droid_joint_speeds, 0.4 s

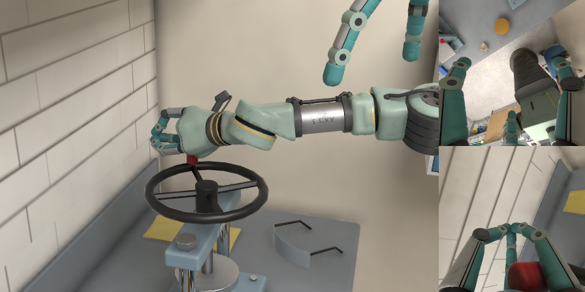R joints 98 20 -112 39 -150 46 65, 877 -352 328, 88 -35 -33, -31 13 -94, 0, tips 0 -9 147, 7 2 147, -6 3 147. L joints 145 -6 -119 37 -97 155 -114, 454 -5 586, 0 0 -100, 0 -100 0, 142, tips 0 82 147, 71 -41 147, -71 -41 147. Torso joints 440. Camera 481 550 724, 27 -88 -39, -96 -29 0

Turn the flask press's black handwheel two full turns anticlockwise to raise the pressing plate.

[0.09, 0.10, 0.06, 0.69, -0.17, 0.02, 0.11, 1.00, 0.000, 0.000, 0.000, 0.000, 0.000, 0.000, 0.000, 0.000, 0.000, 0.01, -0.02, 0.00, 0.00, 0.00, 0.01, 0.01, 0.00, 0.000, 0.000, 0.000, 0.000, 0.000, 0.000, 0.000, 0.000, 0.000, 0.000]
